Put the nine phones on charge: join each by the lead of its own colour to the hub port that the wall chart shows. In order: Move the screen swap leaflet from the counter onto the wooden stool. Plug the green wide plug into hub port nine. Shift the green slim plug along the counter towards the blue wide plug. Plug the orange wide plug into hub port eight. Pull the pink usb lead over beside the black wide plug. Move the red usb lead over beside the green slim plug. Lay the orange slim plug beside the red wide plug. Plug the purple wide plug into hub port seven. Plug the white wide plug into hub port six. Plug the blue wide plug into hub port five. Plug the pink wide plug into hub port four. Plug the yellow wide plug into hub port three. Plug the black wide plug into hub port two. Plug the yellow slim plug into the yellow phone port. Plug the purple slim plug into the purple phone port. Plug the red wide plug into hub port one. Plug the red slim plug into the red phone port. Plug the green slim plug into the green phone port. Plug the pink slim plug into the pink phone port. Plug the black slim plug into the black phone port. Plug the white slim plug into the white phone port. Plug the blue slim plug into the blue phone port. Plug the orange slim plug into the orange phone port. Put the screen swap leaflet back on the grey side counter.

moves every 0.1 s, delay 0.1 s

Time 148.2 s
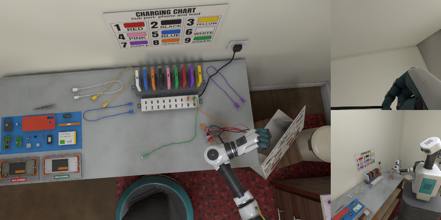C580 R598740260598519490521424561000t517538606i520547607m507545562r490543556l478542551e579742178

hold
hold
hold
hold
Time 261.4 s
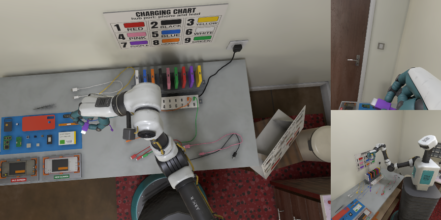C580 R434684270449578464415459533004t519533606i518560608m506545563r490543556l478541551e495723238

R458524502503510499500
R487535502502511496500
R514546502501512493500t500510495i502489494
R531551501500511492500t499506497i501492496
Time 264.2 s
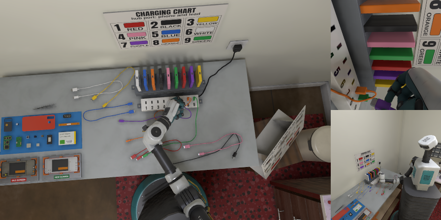C580 R521793305582554518493477597004t519533606i518560608m506545563r490543556l478541551e521767205

R498517519485499497500
R498513513486499499500
R498508506492500500500
R499503502497500501500t500510495i502489494
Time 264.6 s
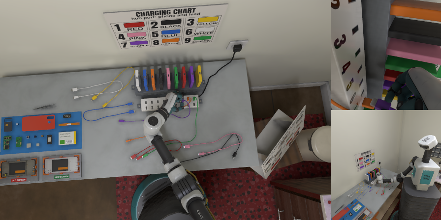C580 R521799312585552509492495600004t519533606i518560608m506545563r490543556l478541551e517762214

Rt499506497i501492496
Rt499504498i501494497
R499500499
R500503502499500502500
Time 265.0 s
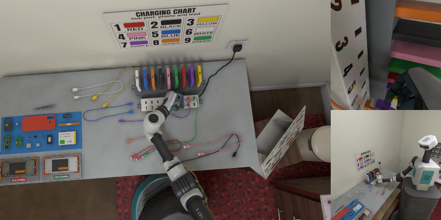C580 R521800313585553509492496600005t519533606i518560608m506545563r490543556l478541551e517762214

R500506505498500504500
R501507505498500504500
R500507502
R500505500
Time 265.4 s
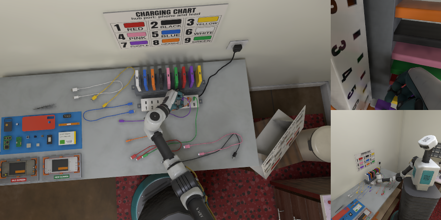C580 R521801314582556508492498600005t519533606i518560608m506545563r490543556l478541551e517761216

hold
hold
R499501499
R499502500
hold
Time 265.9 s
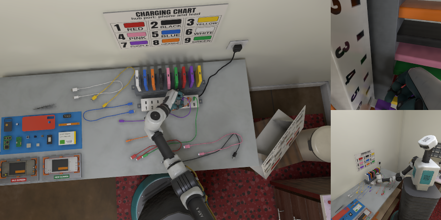C580 R521803314582557507492498600005t519533606i518560608m506545563r490543556l478541551e517761216

hold
R500501499
R500502499
R500503499
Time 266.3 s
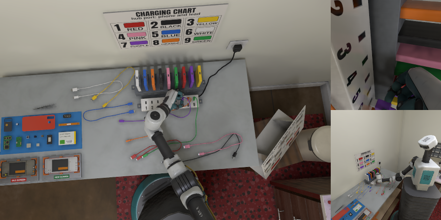C580 R521803315582557507492498600005t519533606i518560608m506545563r490543556l478541551e517760217

R499502499
R499503499
hold
R500503499
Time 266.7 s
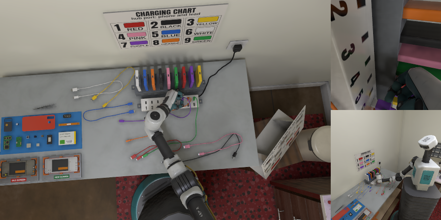C580 R521804315582557508492498600005t518533606i518560608m506545563r490543556l478541551e517760217

Rt501505497i501493496
Rt501507497i501492496
Rt501508496i502491495
Rt501509496i502489494
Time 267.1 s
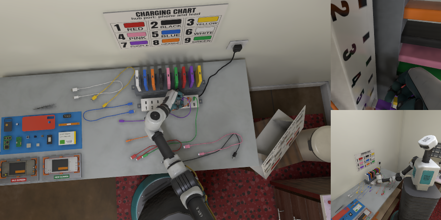C580 R521804315582557508492498600005t518533606i518560608m506545563r490543556l478541551e517760217

Rt501510495i502488493
Rt502511495
R500502499500499500500t502514493i503486491
R500503498500496502500t503521488i505480486m500500501
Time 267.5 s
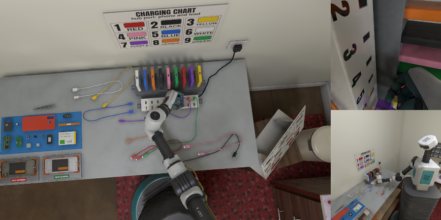C580 R521804315582557508492498600005t518533606i518560608m506545563r490543556l478541551e517760217

R500505497499494503500t503522487i505479485
R500506497499498502500t503523486i505478484
R500505498500503501500m500500499
R499505498500508500500
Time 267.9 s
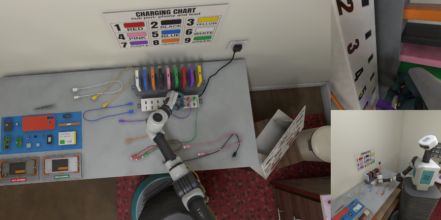C580 R521805314580559510488498599004t519533606i518560608m506545563r490543556l478541551e519762215

R499506498501509500500
R499506498502504500500
R500507497502499500500
R501507497502496500500
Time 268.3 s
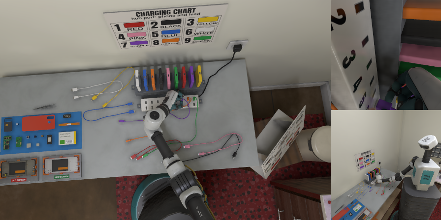C580 R521806314580559507495495600004t519533606i518560608m506545562r490543556l478541551e517760217

R501508497501496500500
hold
R500507498500499500500
hold
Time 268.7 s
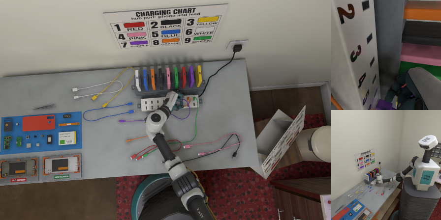C580 R521806314580559511492493599004t518533606i518560608m506545562r490543556l478541551e518762215

hold
R500502499
R499499500t502518490i504482489
Rt500506497i501493497
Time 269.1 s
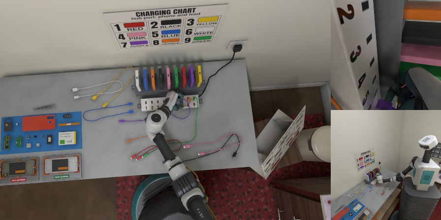C580 R521806314579560511491494599004t518533606i518560608m506545562r490543556l478541551e518762215

Rt500499500i500501500
Rt500496501i500503500
Rt500495501i499505500
hold
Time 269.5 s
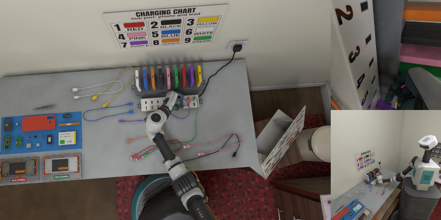C580 R521806314580560511491494599008t518531607i518562608m506545562r490543556l478541551e518762215

Rt500499499
R500500499i500502500
R499499499i500502500
R495496499i500502500
R490491498
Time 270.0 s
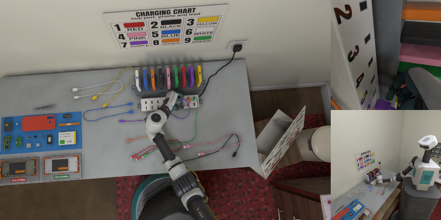C580 R521805314580559511491494599011t518529606i518565608m506545562r490543556l478541551e518762215

R487485496m500499504r500498504l500500502
R486481494t499499500m500498507r500499503l500499503
R484476491m500499508r500498507l501498506
R483471488500501502500m500500507r500500504l500499503
